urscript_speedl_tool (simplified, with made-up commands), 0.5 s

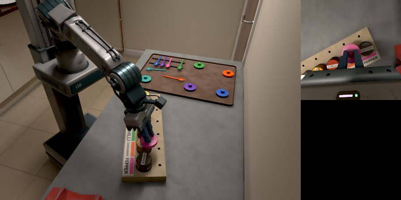R -9 560 501, 27 96 -9, -37 1 -93, 16. Base. Camera 679, 0 63 77, 100 1 0

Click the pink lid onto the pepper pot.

speedl(in_tool([-0.002, 0.081, 0.034, 0.00, 0.00, 0.00]), a=5)
rq_move(255)
set_base([0.000, 0.000, 0.000])
